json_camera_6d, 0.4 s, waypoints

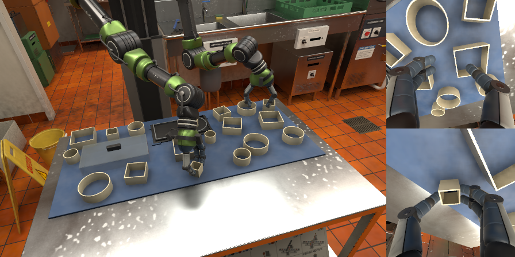R 9 126 816, 22 83 52, 41 -56 72, 32, tips 0 -26 145, 12 24 147, -12 24 147. L 273 -105 1011, 6 80 60, 96 12 -26, 57, tips 0 38 145, 12 -36 147, -12 -36 147. Base. Camera 626, -6 -80 -59
{"right": {"position": [0.009, 0.126, 0.816], "rotation": [-0.887, -0.058, 0.459, 0.410, -0.560, 0.720], "gripper": 0.032, "thumb": [0.000, -0.026, 0.145], "index": [0.012, 0.024, 0.147], "middle": [-0.012, 0.024, 0.147]}, "left": {"position": [0.273, -0.105, 1.011], "rotation": [0.282, -0.586, 0.760, 0.957, 0.120, -0.262], "gripper": 0.057, "thumb": [0.000, 0.038, 0.145], "index": [0.012, -0.036, 0.147], "middle": [-0.012, -0.036, 0.147]}, "base": [0.000, 0.000, 0.000]}

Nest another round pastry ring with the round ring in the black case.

{"right": {"position": [-0.004, 0.079, 0.808], "rotation": [-0.908, -0.028, 0.417, 0.357, -0.570, 0.740], "gripper": 0.017, "thumb": [0.000, -0.021, 0.144], "index": [0.012, 0.019, 0.146], "middle": [-0.012, 0.019, 0.146]}, "left": {"position": [0.241, -0.089, 0.999], "rotation": [0.384, -0.567, 0.729, 0.921, 0.185, -0.342], "gripper": 0.057, "thumb": [0.000, 0.037, 0.145], "index": [0.012, -0.037, 0.147], "middle": [-0.012, -0.037, 0.147]}, "base": [0.000, 0.000, 0.000]}
